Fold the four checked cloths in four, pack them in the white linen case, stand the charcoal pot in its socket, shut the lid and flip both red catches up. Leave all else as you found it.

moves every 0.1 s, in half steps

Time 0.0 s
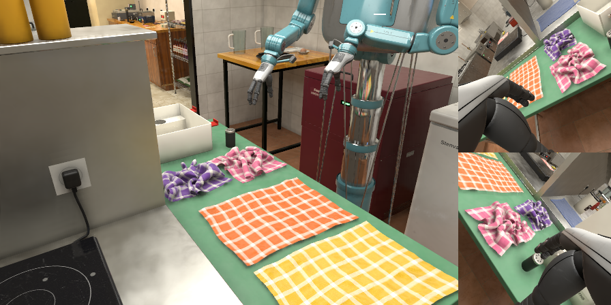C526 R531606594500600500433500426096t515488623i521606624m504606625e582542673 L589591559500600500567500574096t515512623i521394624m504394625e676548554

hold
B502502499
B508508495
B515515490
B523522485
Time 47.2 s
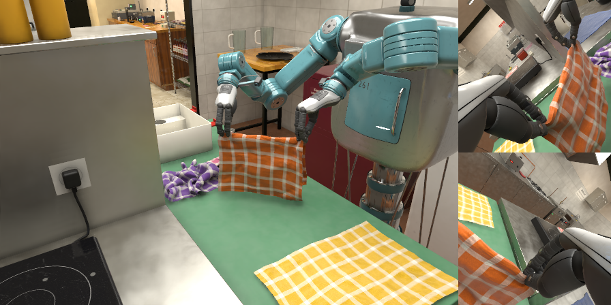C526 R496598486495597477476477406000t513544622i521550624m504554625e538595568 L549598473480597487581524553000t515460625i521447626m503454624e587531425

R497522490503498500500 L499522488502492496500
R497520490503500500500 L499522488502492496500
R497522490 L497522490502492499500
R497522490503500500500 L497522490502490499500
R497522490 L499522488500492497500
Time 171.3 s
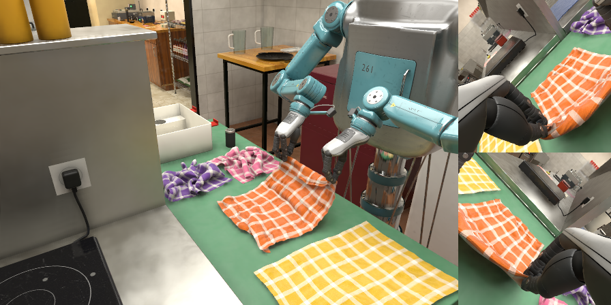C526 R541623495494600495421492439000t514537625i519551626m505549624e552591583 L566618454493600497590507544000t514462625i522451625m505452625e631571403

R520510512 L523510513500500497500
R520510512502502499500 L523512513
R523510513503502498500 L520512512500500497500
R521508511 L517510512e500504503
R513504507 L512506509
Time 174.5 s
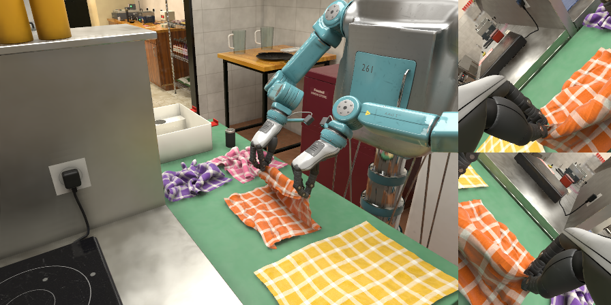C526 R523625483497600498420497440000t514537625i519551626m505549624e546589572 L545621440498600499590502544000t514462625i522451625m505452625e624567404

R484514490 L477516487502500499500
R484514490500498497500 L479518489
R483514491 L480516488
R483514491 L482516486
R484514490 L480516488500500500500
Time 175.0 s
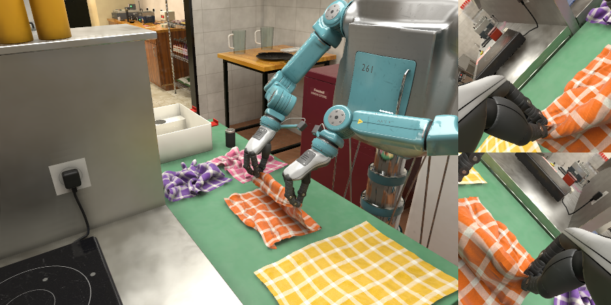C526 R518629481499600499421498439000t514537625i519551626m505549624e545588569 L539625437499600499590501544000t514462625i522451625m505452625e622568405

R484512490 L480518488e487498506
R484514490 L481518489
R484514492 L481516489
R484514492 L481518489
R484516492502502499500 L481520489502500499500
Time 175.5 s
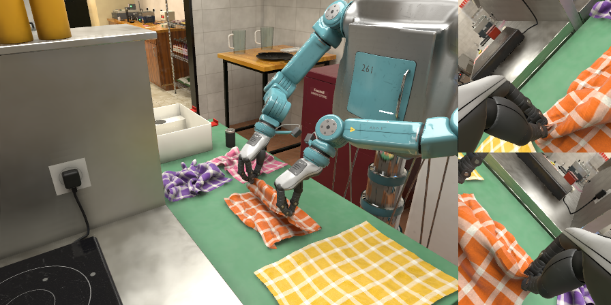C526 R514633478499600499421498439000t514537625i519551626m505549624e545588567 L534630434499600499590501544000t514462625i522451625m505452625e619568407

R485516491 L483520488
R485516491500500500500 L483520488
R485516494 L483522491
R486518496 L483522491
R487518493 L483522491
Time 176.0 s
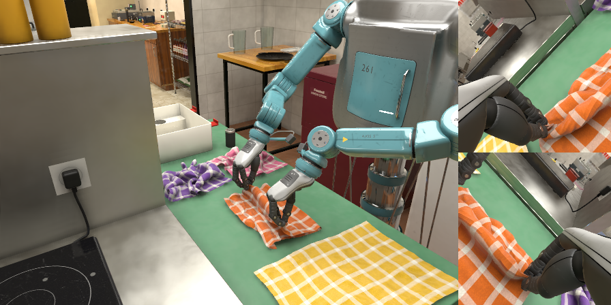C526 R510637476499600499420499439000t514537625i519551626m505549624e545588564 L530635431500600500590500544000t514462625i522451625m505452625e616570410

R487518493 L484524490
R487518493502500499500 L485524491499500498500
R486520496 L484524492
R486520496 L485524491
R488520494 L485526491
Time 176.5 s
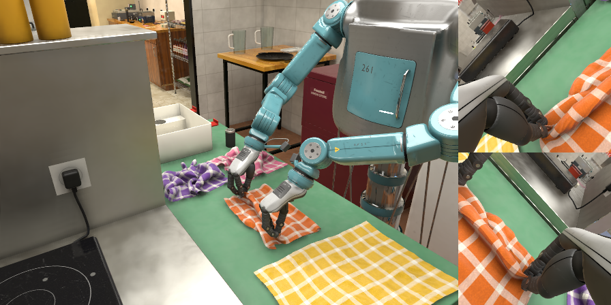C526 R506642475500600500420500439000t514537625i519551626m505549624e545588560 L525642429501600500590500544000t514462625i522451625m505452625e613572415

R488518494 L487524493
L492514496
R497504500 L498506497
hold
hold
hold
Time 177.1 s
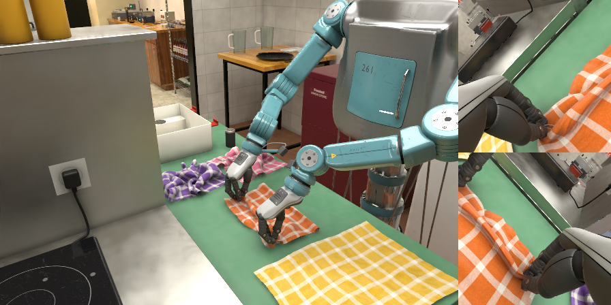C526 R505645474500600500420500439000t514537625i519551626m505549624e545588559 L523645428500600500590500544000t514462625i522451625m505452626e611573417

R500488500497502502500e496496508 L500488500498500504500
R501476502495502507500 L501478502496500508500
R501474502495502509500 L501476502496500511500
R500480500492504509500 L501480502496500511500
R499484498492504509500 L500484500496500511500e510496487
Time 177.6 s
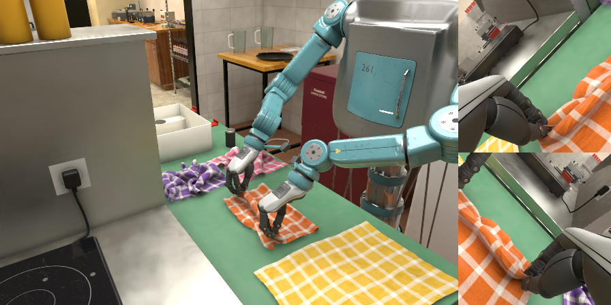C526 R505640474494600495420492441000t514537625i519551626m505549624e545589562 L523641428494600497589507544000t514462625i522451625m505452625e614572415

R497488500495502509500 L503490500496500511500
R496496498495502509500 L500494500497500510500
R492502496493502508500 L498500497496500508500
R488506494495500507500 L492504493496500508500
R484508492497500505500 L489508493496500508500
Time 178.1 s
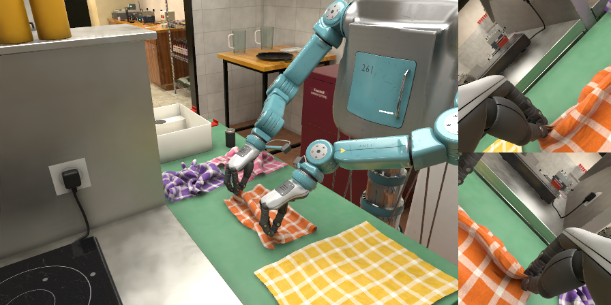C526 R503639473486599490420483443000t514537625i519551626m505549624e546590563 L523639427485599493588516544000t514462625i522452625m505452625e616573413

R488510494498500504500 L492508493
R492510496 L496510498500500500500
R499512498502500496500 L499512498502500496500
R501514502504500492500 L501514502504500492500
R504516505505500491500 L504514502504500489500
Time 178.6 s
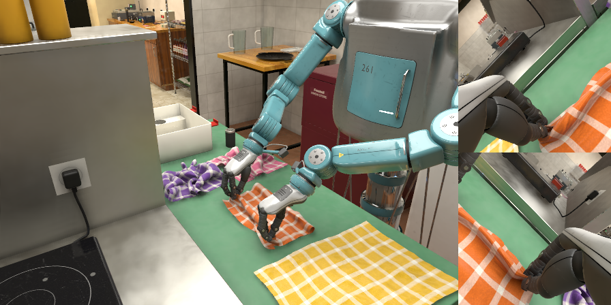C526 R501642472488599491419485443000t514537625i519551626m505549624e546590561 L522642426486599494589515544000t514462625i522452625m505452625e615574415

R508516507507500492500 L508514504504500489500
R507510505505500493500 L507510502
L503504500502500499500
hold
R500502500
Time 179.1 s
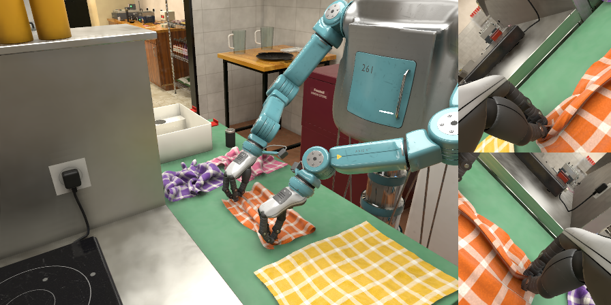C526 R502644473492600494419490442000t514537625i519551626m505549624e546590560 L523644427491599496589510544000t514462625i522451625m505452625e614574416

hold
R499500498t503521492i500487495m500497498 L499502498t503485495i498508497m500504498
R498500497502500499500t502506497i502501500m499508501 L498502497500500497500t502497498i500494501m499493500
R496500498503500498500t501488500i503518501m499516501 L496500498502500496500t501511499i500483501m499485500
R496500498503500498500t501482500i502522501m500519501 L496500498502500496500t501516500i500480500m500481500
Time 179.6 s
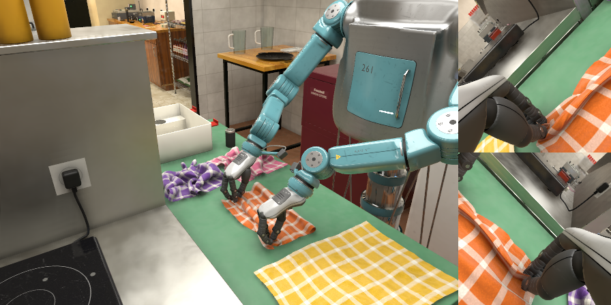C526 R502645473493600495419491442004t515536624i520554627m504557625e546589559 L523645427492600496589509544002t515463624i521446627m504445625e613573416

R495500497502500496500t501481500i501521499m500514500 L497500500502500496500i500482500
R495500497502500496500t500490499m500511500 L497500500502500496500i500490499m500490500
R495500497502500496500i500504499 L497500500502500496500m500495500
R496502498503500495500 L496502498502500496500
R495500497m500501500 L498502497502500496500
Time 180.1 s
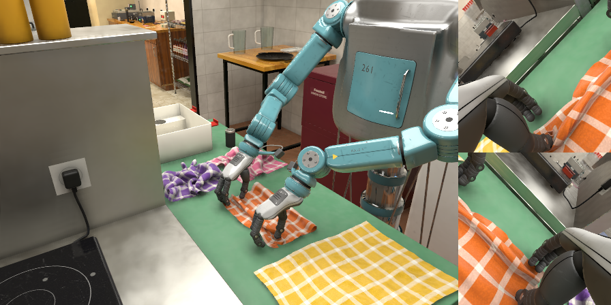C526 R501645472497600497418496442040t515519624i521574626m504574625e545588557 L522645426496600498590504544033t515478625i521429625m504429625e612572417

R495500497503500498500 L498500497502500496500
R495500497503500498500t500500501 L498500497501500494500
R496500498502500496500 L496500498501500494500
R498500497502500496500
L499500498502500499500
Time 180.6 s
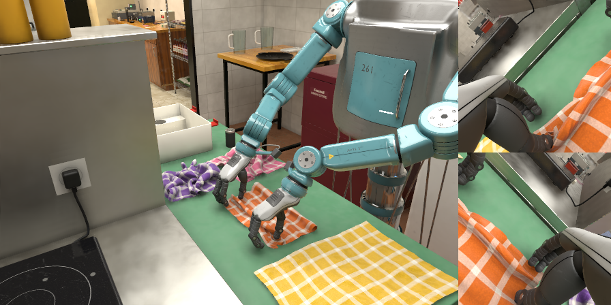C526 R500645472500600500418500442041t515519625i521574625m504575625e544587555 L521645426500600499590500544034t515478625i521429625m504429625e610571418

hold
R500500500 L500500500
hold
R500496500 L500498500500502500500
R500478500500496500500 L500478500500504500500
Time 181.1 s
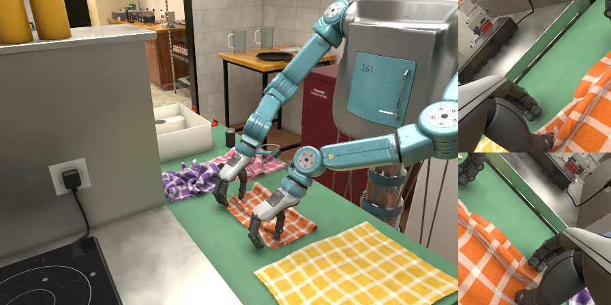C526 R500644471500600500419500442041t515519625i521574625m504575625e544587554 L521644426500600500590500543034t515478625i521429625m504429625e610571418

R498460501501490502500 L500458500500508500500
R500456503500484500500 L501454502500514500500
R501462504500480500500e478480520 L501462502500518500500e506474475
R504468505500478500500e477480523 L501470504500522500500e504474476
R508472507500474500500 L499472506500526500500
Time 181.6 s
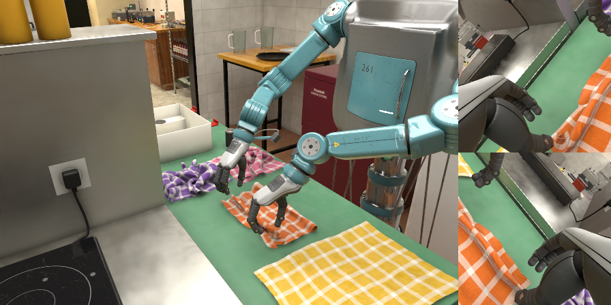C526 R500634472499600500429499429041t515519625i521574625m504575625e539583559 L521634427500600500596500529034t515478625i521429625m504429625e611566411

R513474510500472500500 L500474510500528500500
R517474512500472500500 L501474512500528500500
R522478515502474499500 L500476513500526500500
R525480519502474499500 L500480513500526500500
R527484522500472500500 L500484516502528499500
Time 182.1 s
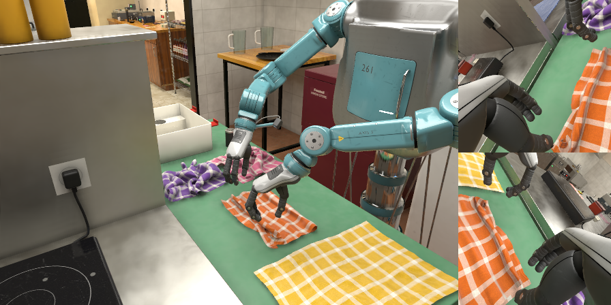C526 R506628476499600500449500414041t515519625i521574625m504575625e535579567 L521628430500600499600500504034t515478625i521429625m504429625e612561408

R531486524499472498500 L500486520502528499500
R535492526500472497500 L499490521500526500500
R535494526500474500500 L499492521500526500500
R524498517500484500500 L500496513500516500500
hold
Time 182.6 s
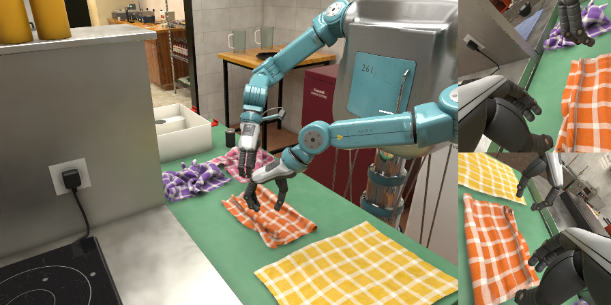C526 R513626482499600500468500405041t515519625i521574625m504575625e534577576 L521626434500600500599500485034t515478625i521429625m504429625e611558407

L500502500
hold
hold
hold
R515492493500488500500t500498500i500502500m500502500 L499494508500512500500t500502500i500498500m500498500
R531486488500476500500t500496500i500504500m500504500 L496488518500524500500t500507500i500493500m500493500
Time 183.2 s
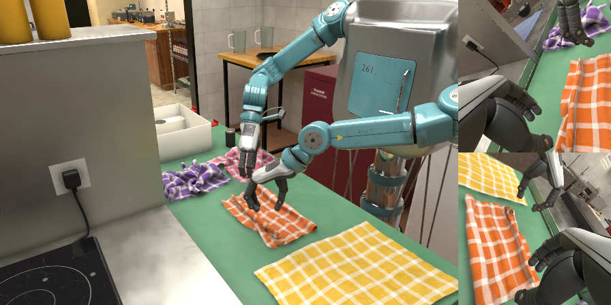C526 R514626481500600500470500404041t515519625i521575625m504575625e534576576 L521626435500600500598500482035t515478625i521428625m504428625e611558407

R536482484500472500500 L495484522500528500500
R535484483500472500500 L495484522500528500500
R532486482502472499500 L495484519502528499500
R531486481502472499500 L495484519502530499500e486488508
R530486479499472498500 L495484519500530500500
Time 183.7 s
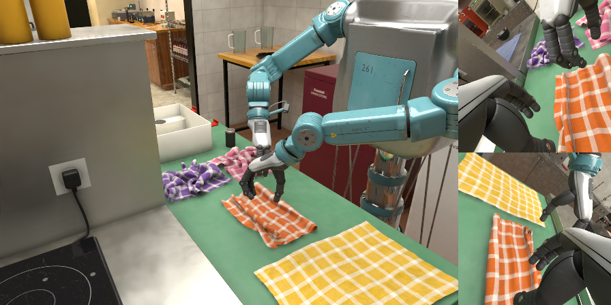C526 R523622477500600500496500400048t515515625i521578625m504578625e532574572 L520622440500600500590500457048t515485625i521422625m504422625e608556409

R527486479499472498500 L495486519500528500500
R525486477500472500500 L495488522500528500500
R523486474500472500500 L495488519500528500500
R520488474500472500500 L495488519500528500500
R519486472500470500500 L495488519500528500500
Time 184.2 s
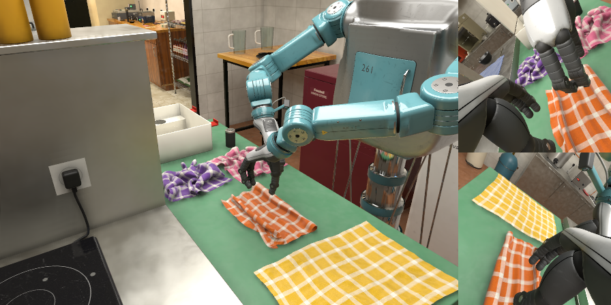C526 R530618470500600500522500402048t515515625i521578625m504578625e530572564 L519618446500600500576500435048t515485625i521422625m504422625e603556413

R519488472502470499500 L495488522500528500500
R515488470500472500500 L495488519500528500500
R514490469500472500500 L495488519500528500500
R512490470500474500500 L495490519500526500500
R508492481500484500500 L496494511500518500500
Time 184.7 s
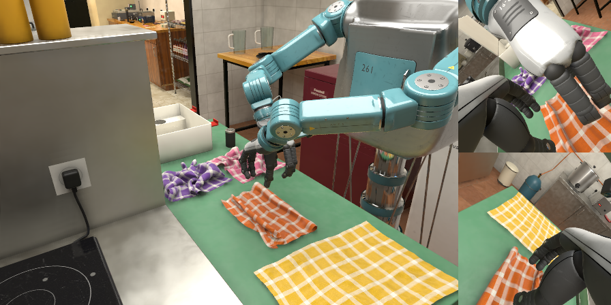C526 R534615463500600500547500412048t515515625i521578625m504578625e530570553 L517615451500600500557500418048t515485625i521422625m504422625e598555420

hold
hold
hold
R500506500 L500504500
R500518500e504524499 L500518500e502536503
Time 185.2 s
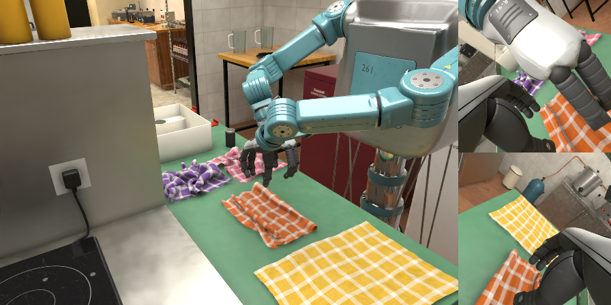C526 R534615462500600500549500413048t515515625i521578625m504578625e530570552 L517615451500600500554500416048t515485625i521422625m504422625e597555421

R500534500e506550498 L500534500e505568506
R500548500e506564498 L500550500e503582508
R499552498e506564498 L499554498e502576509
R500550500502500499500e503558498 L500550500e501570507
R500542500e500552497 L500542500500500500500e500562500
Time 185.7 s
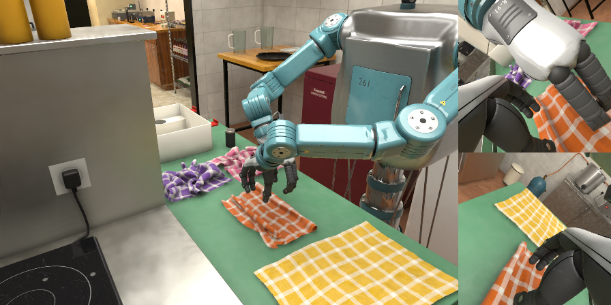C526 R534628462501600501548500413048t515515625i521578625m504578625e531585551 L517628451500600500554500416048t515485625i521422625m504422625e598574423

R500540500e497552500 L500538500e499560498
R500540500e498554501 L500540500e500562497
R500540500e498556501 L500540500e500564500
R500532500e496552501 L500532500e500562500
R500518500498500501500e494540499 L500518500e500550500
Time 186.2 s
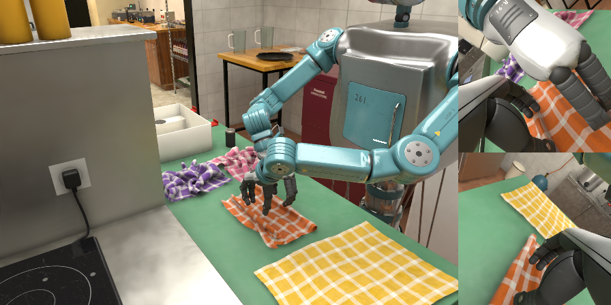C526 R534638462501600501548500412048t515515625i521578625m504578625e531599551 L517638451500600500554500416048t515485625i521422625m504422625e598591423

Re498518501 Le500524503
hold
hold
hold
hold
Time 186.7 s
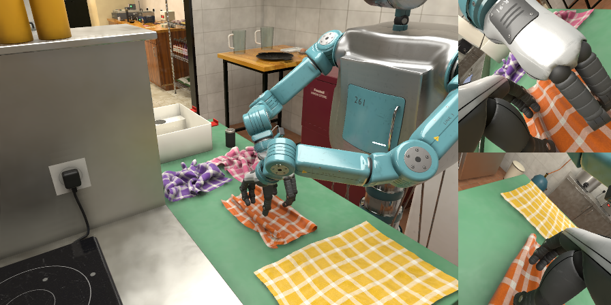C526 R534638462500600500548500412048t515515625i521578625m504578625e531601551 L517638451500600500554500416048t515485625i521422625m504422625e598593423

R498510501 L500510500
R500518503 L502518499
R500524503 L502524499
R498524501 L502522499
R498524501 L502522499498500501500
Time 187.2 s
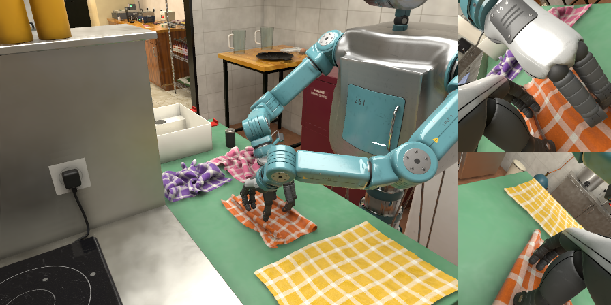C526 R534642462500600500548500412048t515515625i521578625m504578625e532602551 L517642451500600500554500416048t515485625i521422625m504422625e598595424

R498520501500498500500 L500520497
R500512500 L499514498
R500506500
hold
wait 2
L500502500
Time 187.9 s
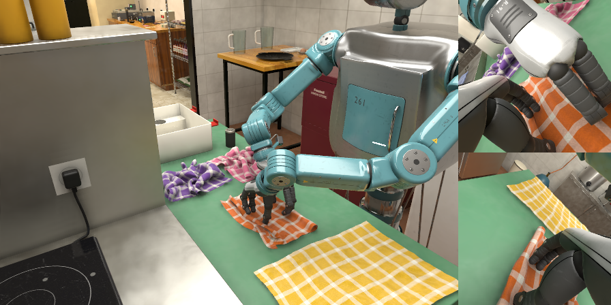C526 R534645463500600500549500413048t515515625i521578625m504578625e532603551 L517645451500600500555500416048t515485625i521422625m504422625e598596425

R500504500 L500504500
R500506500 L500506500
R500506500 L500506500
R500506500
R500506500
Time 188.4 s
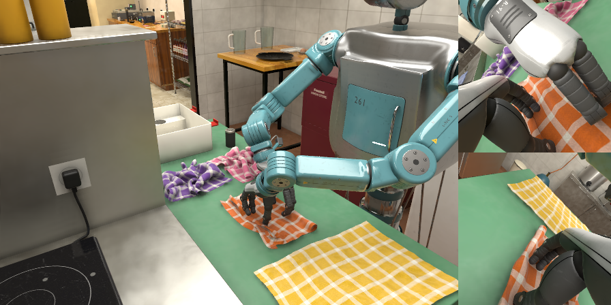C526 R534646462500600500549500413048t515515625i521578625m504578625e533604552 L517646451500600500554500416048t515485625i521422625m504422625e598596425

R500508500 L500504500
L500506500m500499500
hold
Rt500501499
hold
Ri500501500
Lm500498501
Rt500503500i500498500m500498500 Lt501496500i500503500m500501501
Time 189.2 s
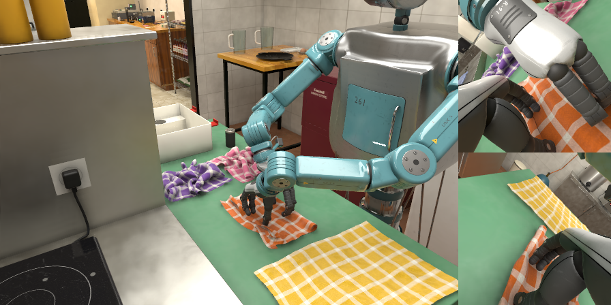C526 R534646462500600499549499413048t515515624i521578625m504578625e533604551 L517646451499600500554500416048t515485625i521422625m504422625e598596425

Rt500505500i500495500m500495500 Lt501494500i500505500m500504501
hold
Ri500495500m500496500 L502506499t500495500i500505500m500505500
Rt500504500i500495500m500496500 Lt500495500i500505500m500505500
Ri500495500m500496500 Lt500495500i500505500m500505500
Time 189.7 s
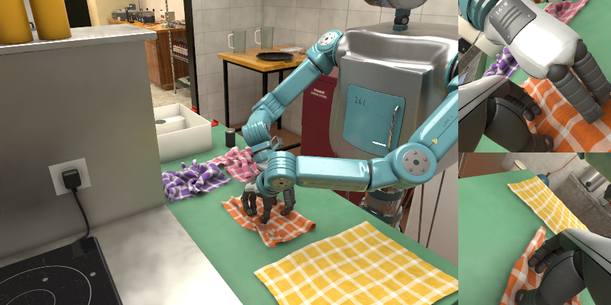C526 R534646462500600499549499413037t515520624i521571625m504571625e533604551 L517646451499600500554500416033t515477625i521430625m504429625e598596425

Ri500495500m500496500 Lt500495499i500505500m500504500
Rt500504500i500495500m500496500 L500504497t500495499i500505500m500504500
Ri500495500m500496500 Lt500495500i500505500m500504501
Rt500504500i500495500m500496500 Li500505500
Rt500504500i500495500m500496500 L500506497t500497500i500505500m500504501
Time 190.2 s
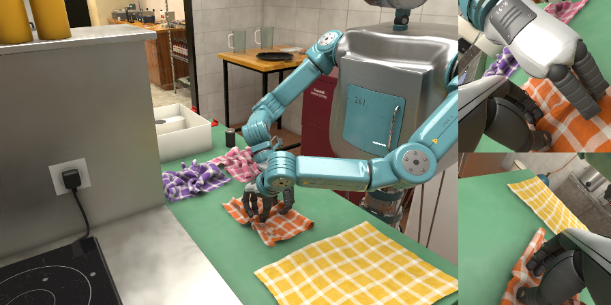C526 R534646462500600499549499413026t515524624i521564625m504565625e533604551 L517646451499600500554500416021t515472625i521437625m504434625e598596425

Ri500495500m500496500 Lt500495500i500505500m500505500
Rt500504500i500495500m500496500 L502506499i500505500m500505500
Rt500504500i500495500m500496500 Lt500495500i500506500m500505500
Rt500504500i500495500m500496500 Lt500494500i500506500
Rt500504500i500494500m500496500 Lt500494500i500506500m500504501
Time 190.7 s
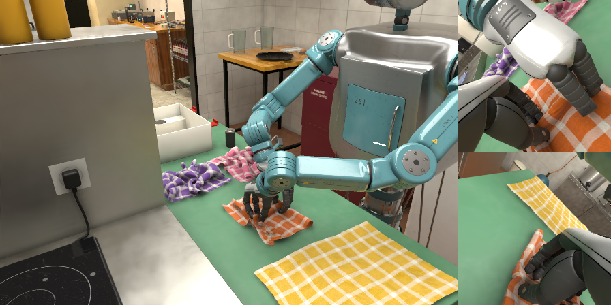C526 R534646462500600499549499413015t515528624i521557626m504559625e533604551 L517646451499600500554500416009t515466625i521444626m504441625e598596425

Rt500505500i500494500m500496500 Lt500494499i500507499m500504500
Rt500505500i500494499m500496500 L500508497t500492499i500508498m500505500
Rt500505500i500494499m500496500 L500508497t500497499i500507498m500506500
Rt500505500i500495499m500495500 Lt501492497i499505498m500502499
Rt500505500i500496499m500495500 L500508497t501482494i498510496m500504497
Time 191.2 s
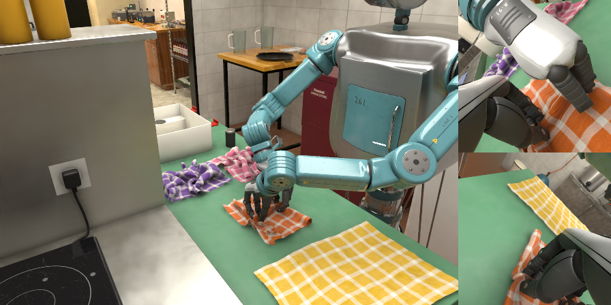C526 R534646462500600500549500413004t515533625i521551625m504553625e533604551 L517646451499600500554500416004t515466625i521449626m504444625e598596425

Rt500504500i500496499m500495500 L500506497t502474491i498514494m500506496
Rt500501500m500495500 Li498515493
Rt501507498m500498499 Lt503475491m501506498
Rt501516495i498491496m500496497 L499506498i496515494
R500508503t502524492i498486494m501493496 Li493512495
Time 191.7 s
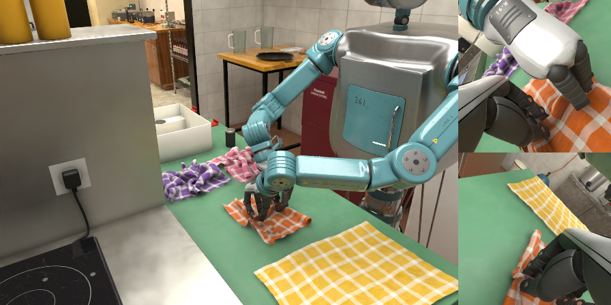C526 R534646462500600500549500413001t515534625i521550625m504551625e533604551 L517646451500600500555500416001t516464625i526451625m504445625e598596425

Rt503525491i498485493m501492496 Lt501475490i493513494m500506497
R501506502 Lt502474490m500507497
Li498515493
R501508502
L499506496
hold
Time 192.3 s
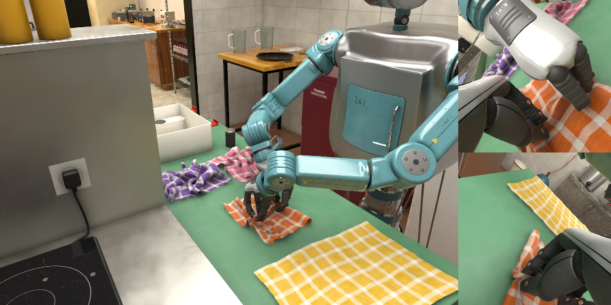C526 R534646462500600499549500413001t515535625i523550625m505551626e533604551 L517646451500600500555500416001t514465625i524452625m504447624e598596425

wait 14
R501498502 L500496497
R501488502 L500488497
R501480502 L500480497
R501478502 L499476498
R500478500 L499476498500498500500
